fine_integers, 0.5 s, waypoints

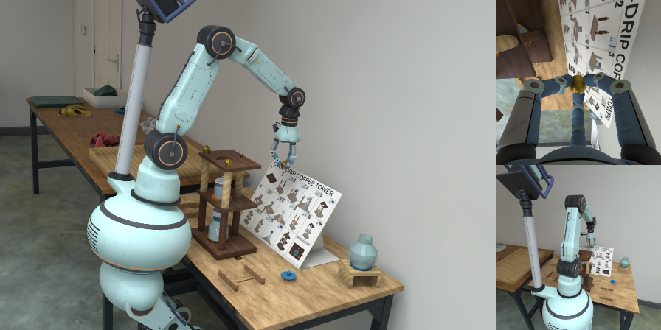R 424 -42 312, 1 0 -100, 84 -55 1, 17, tips 0 -17 145, 15 8 145, -14 8 145. Base. Camera -637 -1434 839, 52 80 -30, 85 -52 9
42414,-4194,31232,27591,14899,169,1739,0,-1715,14511,1489,798,14507,-1401,784,14545,0,0,0

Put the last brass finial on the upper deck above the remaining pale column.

32339,-1170,36476,27539,15104,47,285,0,-480,13912,81,-167,13686,26,-202,13726,7,-1,0
